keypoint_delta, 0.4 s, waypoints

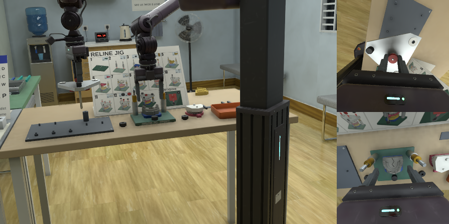R -89 323 1467, 0 100 1, 97 0 24, 81. L -342 216 1361, 0 100 0, -48 0 88, 26. Base. Camera 413, -1 26 97, 100 5 0

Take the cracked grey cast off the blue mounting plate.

R501550503500499497500500497 L501498500511500478487500523 B500500500
